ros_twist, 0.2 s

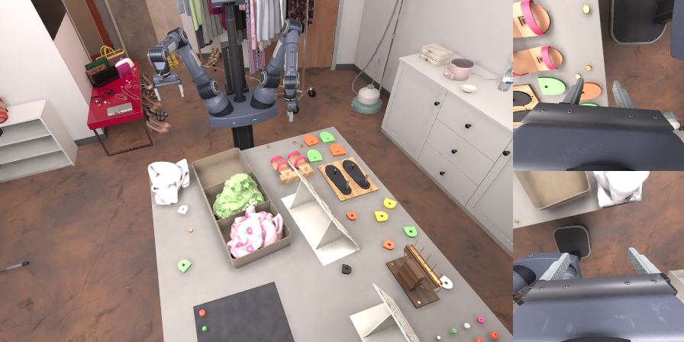R 329 -395 433, 0 0 -100, 0 -100 0, 110. L 351 249 183, 0 0 -100, -99 11 0, 55. Base. Camera 1775 -182 1241, -69 10 -71, 20 98 -7

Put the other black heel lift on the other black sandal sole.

right_twist: {linear: {x: 0.001, y: -0.003, z: -0.001}, angular: {x: 0.00, y: 0.00, z: 0.00}}
right_gripper: {position: 0.110}
left_twist: {linear: {x: 0.001, y: -0.002, z: 0.000}, angular: {x: 0.00, y: 0.00, z: 0.00}}
left_gripper: {position: 0.055}
cmd_vel: {linear: {x: 0.081, y: -0.268}, angular: {z: 0.11}}
